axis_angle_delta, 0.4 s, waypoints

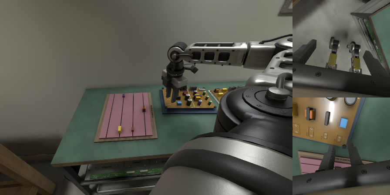R 298 -485 901, 0 0 -100, -92 38 0, 30. L 388 113 1022, 0 0 -100, 0 -100 0, 110. Base. Head -50 40. Camera 95 -65 1275, 49 -59 -64, -77 -64 0

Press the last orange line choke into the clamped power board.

right position: 4.9 5.5 -0.6; rotation: 0.00 0.00 1.00 37.0
left position: 0.0 0.0 0.0
base: 0.0 0.0 0.0
